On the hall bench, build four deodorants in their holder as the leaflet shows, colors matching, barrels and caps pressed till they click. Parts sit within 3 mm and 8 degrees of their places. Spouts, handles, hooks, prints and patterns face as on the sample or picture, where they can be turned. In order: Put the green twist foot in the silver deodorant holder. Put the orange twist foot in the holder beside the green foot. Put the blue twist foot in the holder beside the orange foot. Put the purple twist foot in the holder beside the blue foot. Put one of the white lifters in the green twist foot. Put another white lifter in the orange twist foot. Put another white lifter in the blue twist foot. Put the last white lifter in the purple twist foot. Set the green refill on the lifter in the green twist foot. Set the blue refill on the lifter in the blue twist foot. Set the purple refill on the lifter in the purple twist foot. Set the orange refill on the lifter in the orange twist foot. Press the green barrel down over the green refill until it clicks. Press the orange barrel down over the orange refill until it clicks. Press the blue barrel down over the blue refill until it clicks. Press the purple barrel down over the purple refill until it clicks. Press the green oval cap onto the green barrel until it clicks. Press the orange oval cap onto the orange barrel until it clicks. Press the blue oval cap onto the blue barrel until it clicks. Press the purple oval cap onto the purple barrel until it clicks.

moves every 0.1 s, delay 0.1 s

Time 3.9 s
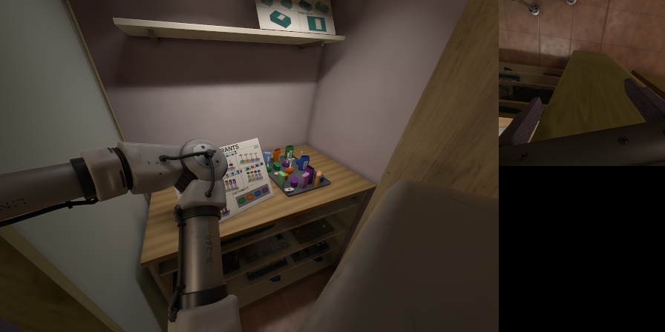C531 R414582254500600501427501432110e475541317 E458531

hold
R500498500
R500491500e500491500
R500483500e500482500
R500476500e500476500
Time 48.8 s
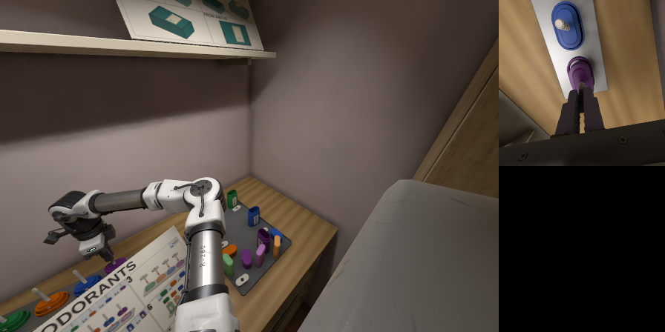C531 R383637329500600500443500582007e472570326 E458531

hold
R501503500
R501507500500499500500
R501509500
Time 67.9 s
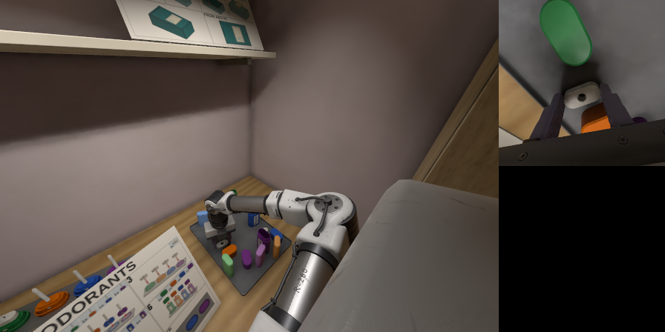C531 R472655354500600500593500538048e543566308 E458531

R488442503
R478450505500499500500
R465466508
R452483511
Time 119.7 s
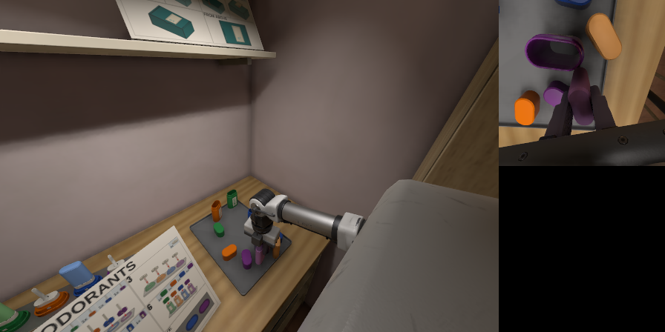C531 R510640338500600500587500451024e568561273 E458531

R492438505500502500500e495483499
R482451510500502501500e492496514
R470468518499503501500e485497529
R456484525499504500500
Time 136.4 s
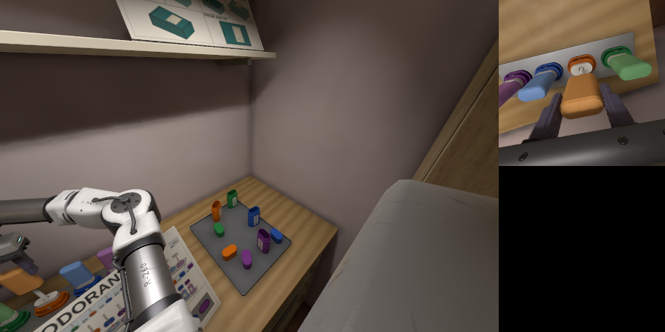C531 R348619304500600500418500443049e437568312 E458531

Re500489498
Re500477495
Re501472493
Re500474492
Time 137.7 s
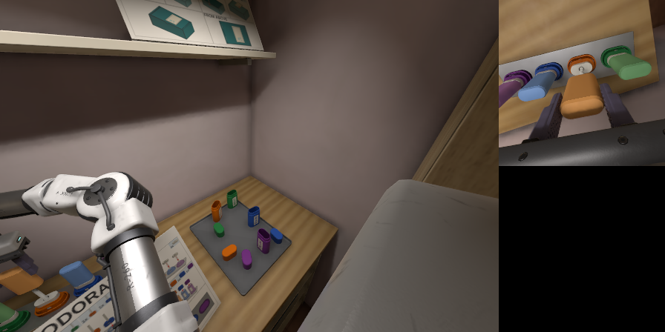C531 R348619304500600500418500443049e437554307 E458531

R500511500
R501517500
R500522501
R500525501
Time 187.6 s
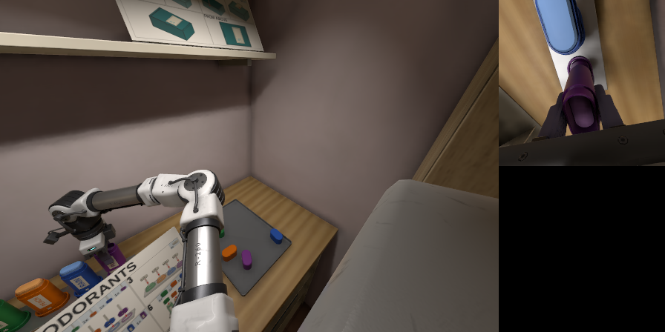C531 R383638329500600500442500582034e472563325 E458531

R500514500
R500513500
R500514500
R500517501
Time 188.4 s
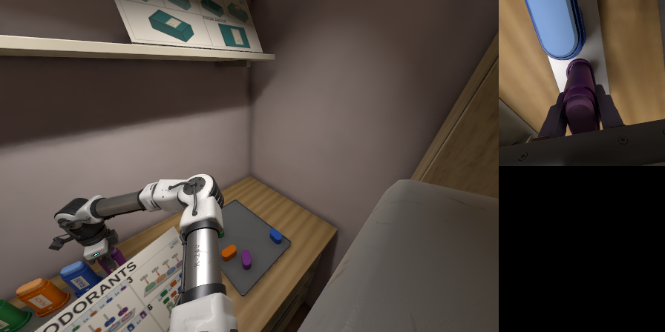C531 R382643329499600500442500582035e470567326 E458531

hold
hold
R501512501
R501503501
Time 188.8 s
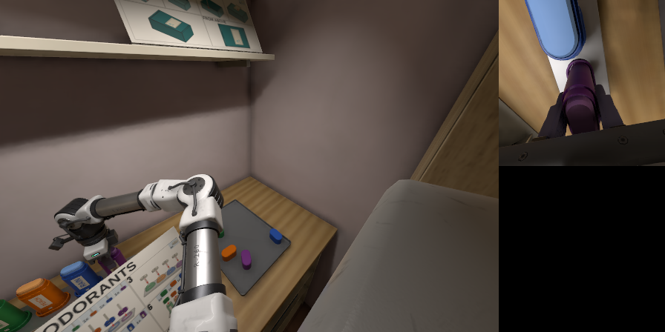C531 R382643329500600500442500582035e469567326 E458531

R500501501
R500500501
hold
hold
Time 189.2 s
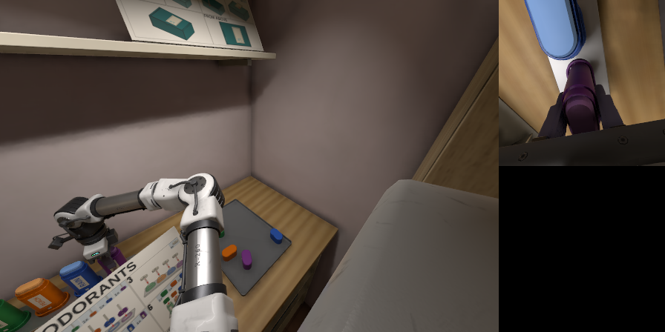C531 R383642329500600500442500582035e471566326 E458531

hold
R501501501501500500515
hold
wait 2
R499497500
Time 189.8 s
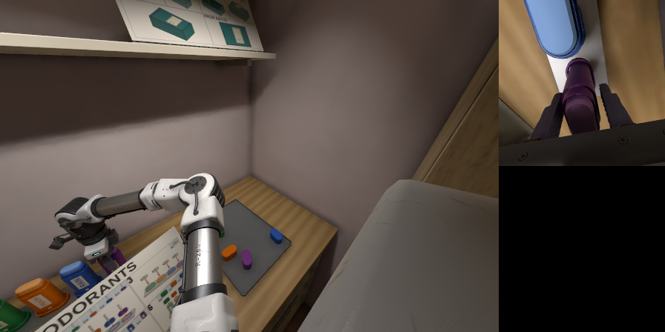C531 R383643329500600500442500582049e471566326 E458531

R499485499
R500473500
R503464501
R508463505499502500500
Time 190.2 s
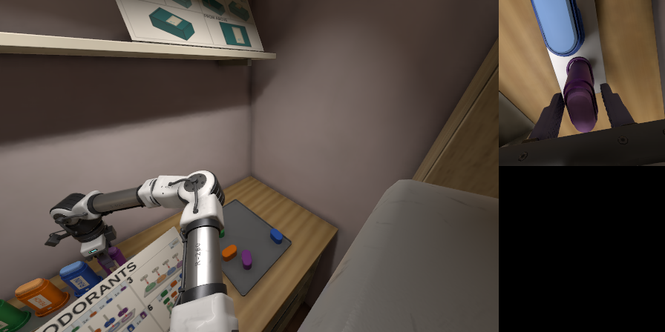C531 R383637329500600500442499582050e472563325 E458531

R522472515499509500500
R538484527500516500500
R550494534500524500500
R556498537500529500500
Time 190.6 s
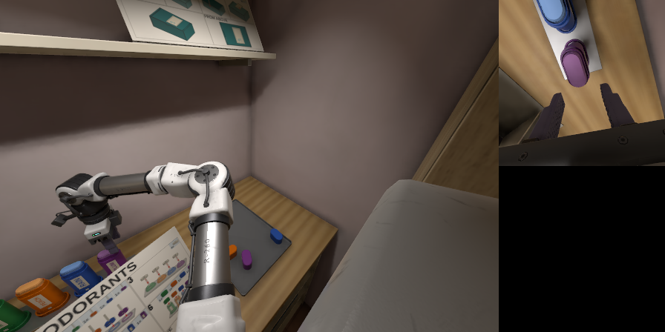C531 R392625335500600500452500588050e481557325 E458531

R559501537499534500500
R560501535499536500500
R561500533500538499500e545496491
R561500532500538499500e544505492
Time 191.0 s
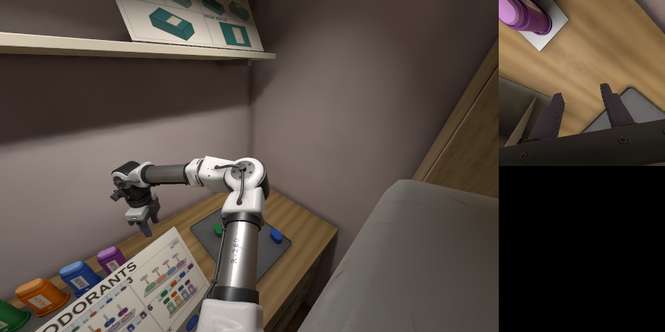C531 R416625350499600500497500600050e501554323 E458531

R561500531500538500500e543505490
R562501529500537500500
R564501527500534500500
R562502525500530500500
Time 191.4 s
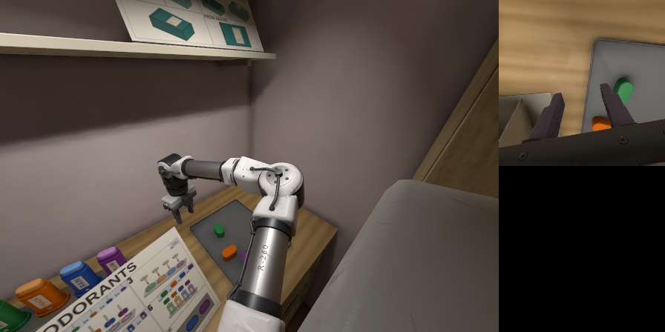C531 R441625362500600500550500587050e519555318 E458531

R553508521500523500500
R540518516500516499500
R523535509500509499500
R508546504
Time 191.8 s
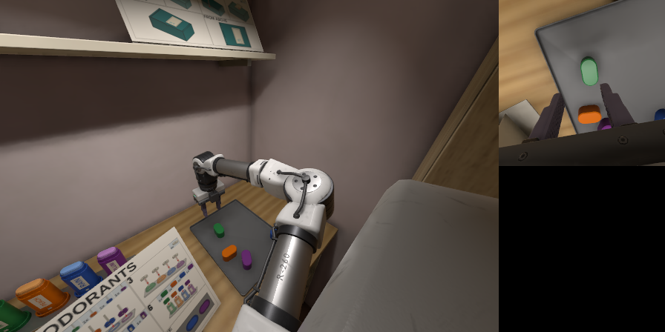C531 R463629371500600500577500564050e530556313 E458531

R501546500
R499536500
R499520500
R500507500
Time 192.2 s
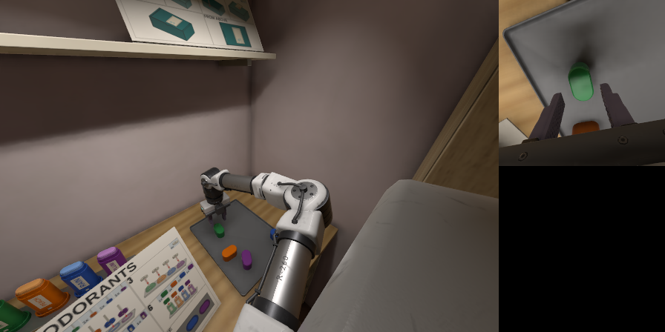C531 R465646372500600500579500561050e531564315 E458531

hold
hold
hold
hold
R499513499500501500500
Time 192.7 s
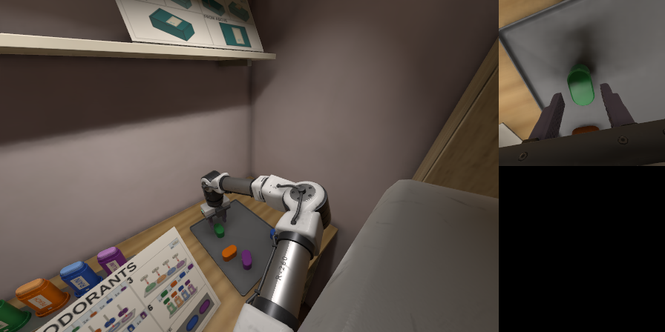C531 R465648372500600500579500562050e531565316 E458531

R499525499
R500529499
R500522500
R500513500
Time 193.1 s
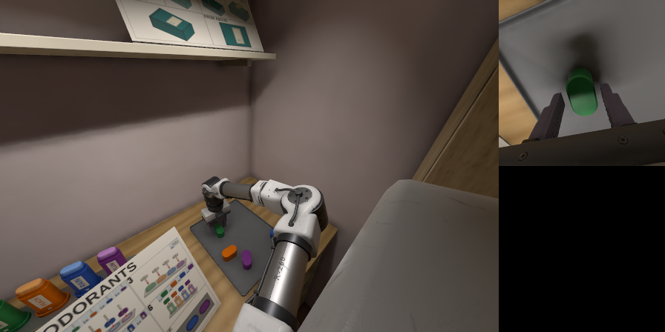C531 R465656372500600500579500561050e530569317 E458531

hold
hold
hold
R500500500500500500475
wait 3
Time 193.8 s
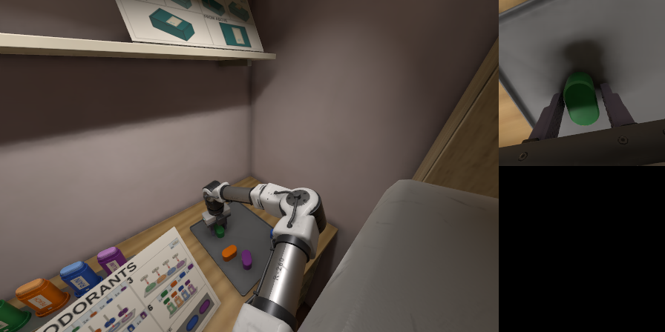C531 R465659372500600500579500561050e530571317 E458531

hold
hold
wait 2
R500493500
R500480500500501500500
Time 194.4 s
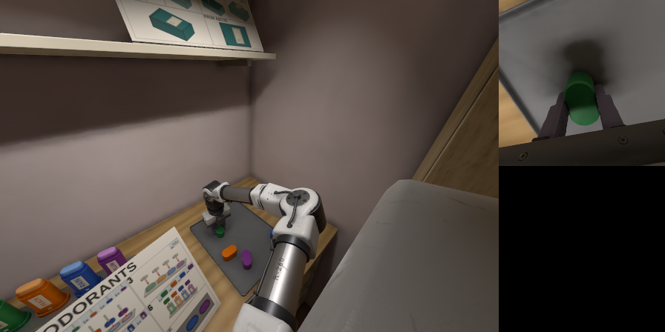C531 R465659372500600500579500561035e530571317 E458531

R499463499500503500500
R497448499500507500500
R493440497500510500500
R487438495500512500500
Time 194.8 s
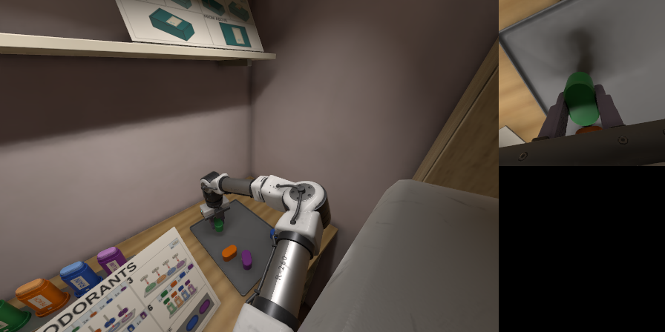C531 R465645372500600500582500557035e531563315 E458531

R478449491499513500500e490479498
R470467488499512500500e488495504
R460484483499513500500e482500509
R449494479500515500500
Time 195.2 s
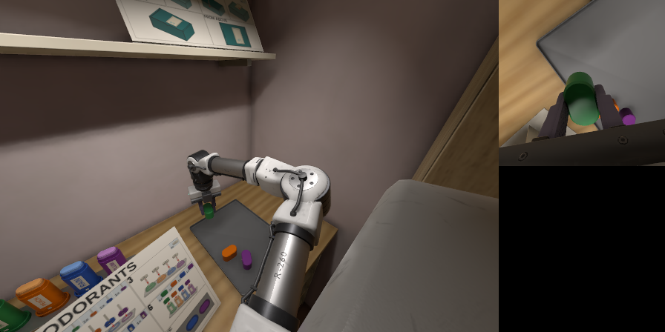C531 R457624368500600500591500542035e527554314 E458531

R442499474500517500500e467502515
R440501472500519501500e465508516
R440501470500520501500e462503513
R441500469500520500500e458497510
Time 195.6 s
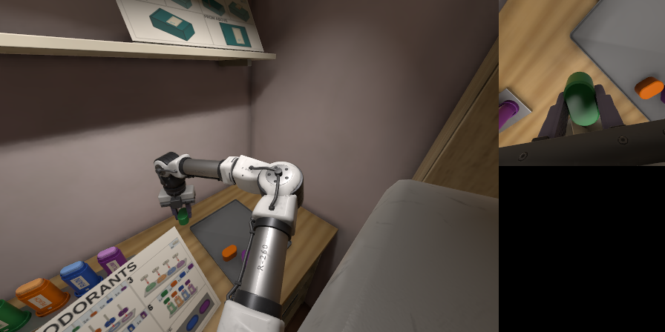C531 R434623358500600500598500519035e515555320 E458531

R442500468500521500500
R442500468500521501500
R443500467500521501500
R444500466500521501500e453502502
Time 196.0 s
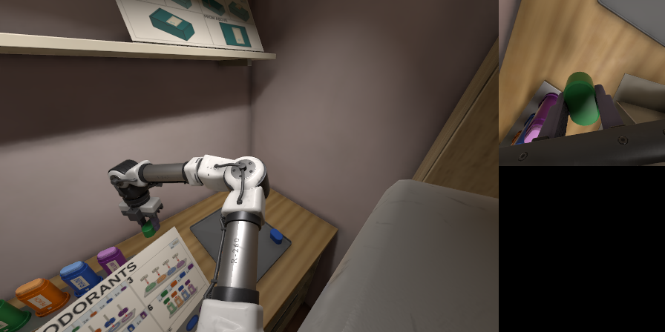C531 R410623345500600500599500489035e496553323 E458531

R444499465500522500500e451511502
R444500464499521500500
R444500464500520501500
R445500464500520501500
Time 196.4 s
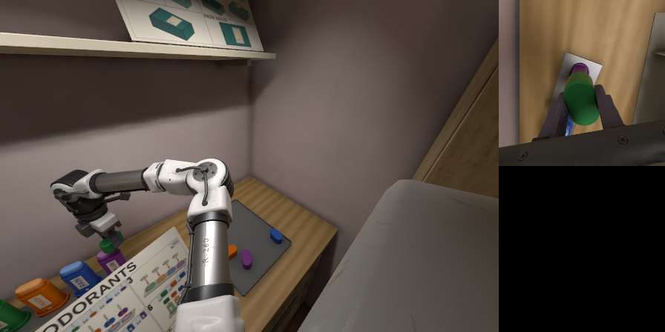C531 R386623331500600500591500460035e475555323 E458531

R445499463500519500500
R446500462500518500500
R446501462500517501500
R446501462500516501500
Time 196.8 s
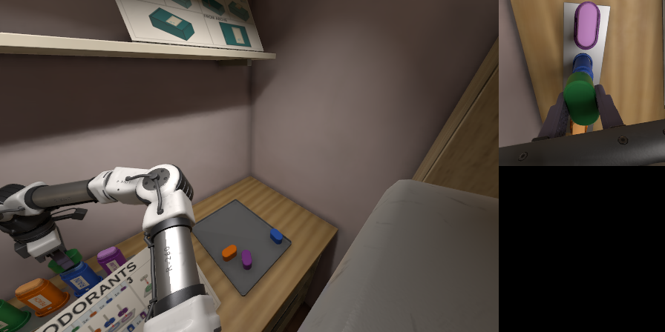C531 R363623315501600500577499436035e452556317 E458531

R447501462500514501500
R448501461500512501500
R455502466500509500500
R465501474500506500500
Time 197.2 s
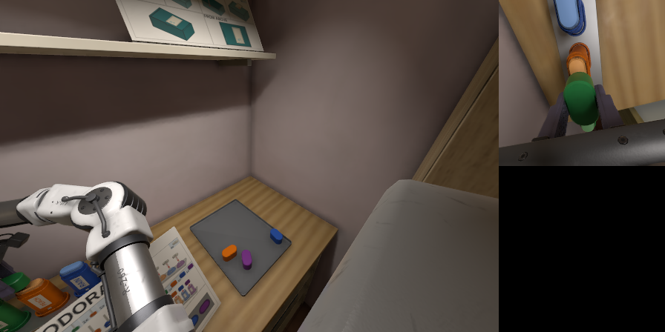C531 R341623299500600500562500422035e431559304 E458531

R478501485
R491500494
hold
hold
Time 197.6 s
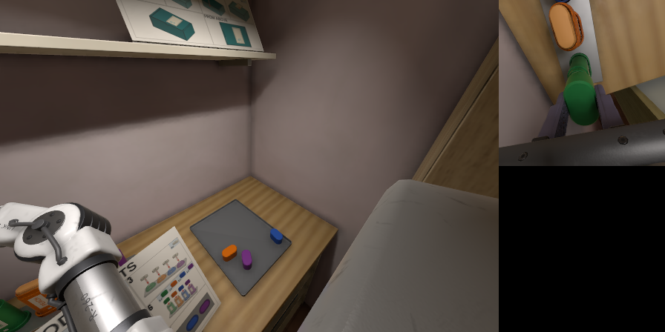C531 R331624292500600500558500418035e421562295 E458531

R500500500
R499501501
R497503502500498500500
R497504503
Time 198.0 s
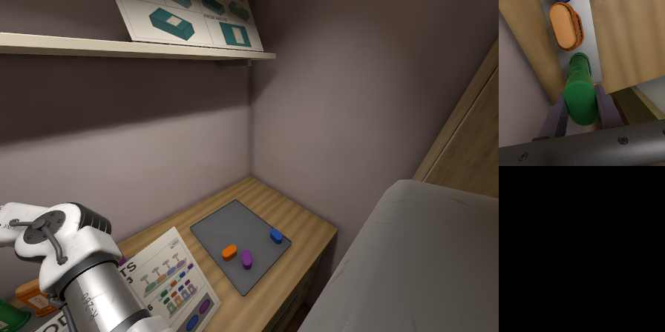C531 R331624292500600500558500418035e421562295 E458531

R498504502
R500506501501499500500
R500509500
R500511500500500500500
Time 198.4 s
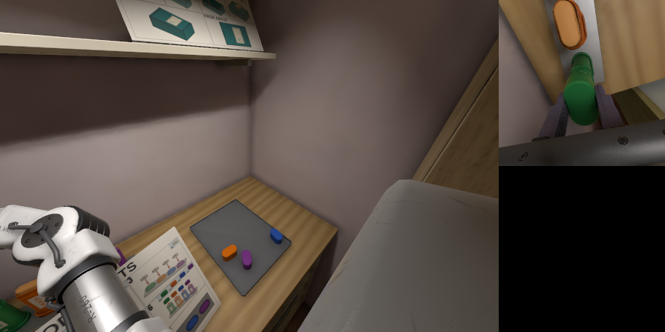C531 R330626293500600500560500420035e420563295 E458531

R500510500
R500510500
R500511500
R500512500
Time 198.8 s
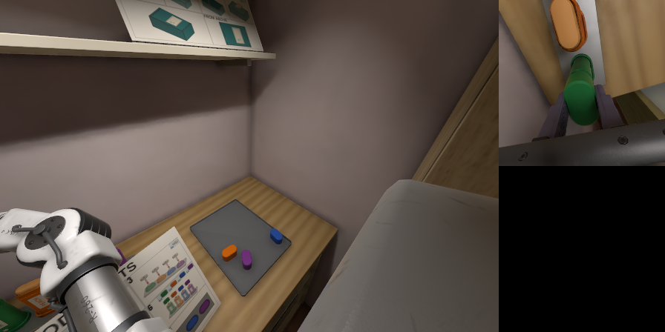C531 R330630293500600500560500420035e419565295 E458531

R500512501
R500516501
R499521501
R500524501
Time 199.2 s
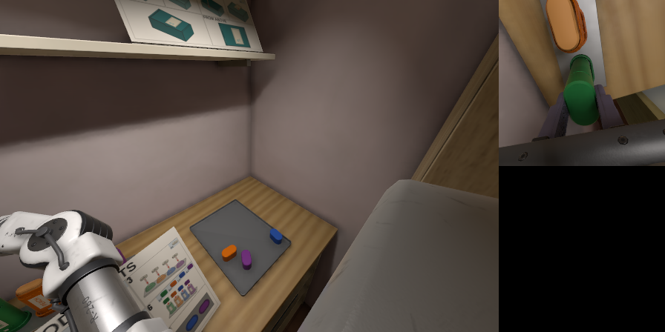C531 R329632293500600500559500420035e419567296 E458531

R499527501
R499529501
hold
R497504502
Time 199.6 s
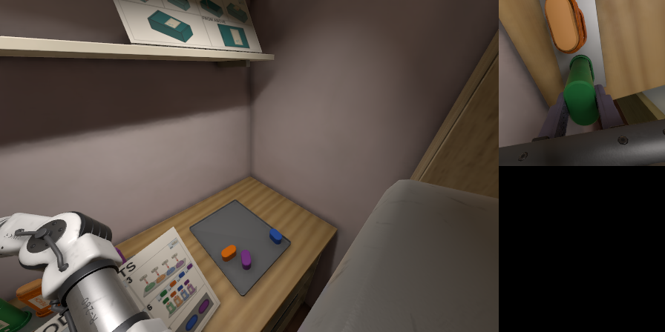C531 R329633293500600500559500420035e417568296 E458531

hold
hold
hold
hold
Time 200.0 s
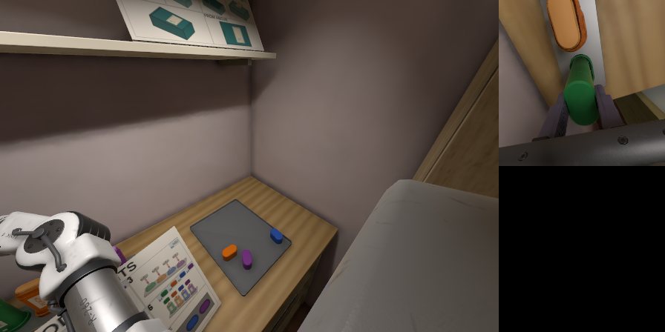C531 R330632293501600499559499420035e419567295 E458531

R499503501
R500501500501500501500
R501500500
hold
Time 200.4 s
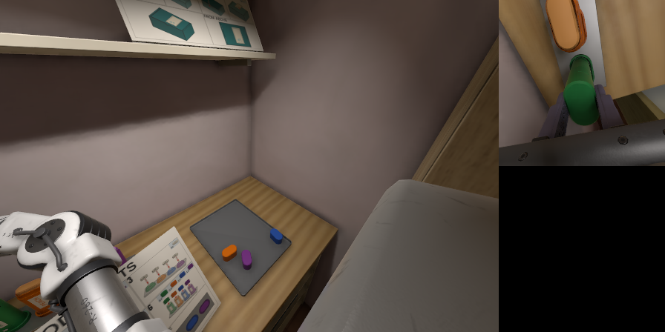C531 R330632292501600500559500420035e419566295 E458531

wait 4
R500501501
hold
R500501501501500501500
hold
